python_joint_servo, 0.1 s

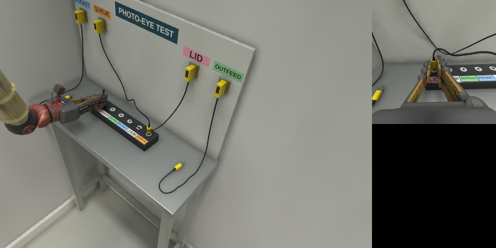R joints -35 37 58 67 -129 64 -15, 728 256 67, 96 -18 -23, -19 -98 1, 14. Torso joints 341. Camera 173 -290 663, 70 24 -68, 43 -89 13
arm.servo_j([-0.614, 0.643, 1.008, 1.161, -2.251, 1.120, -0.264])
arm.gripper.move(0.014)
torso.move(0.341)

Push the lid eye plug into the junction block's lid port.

arm.servo_j([-0.612, 0.656, 1.009, 1.158, -2.248, 1.103, -0.262])
arm.gripper.move(0.000)
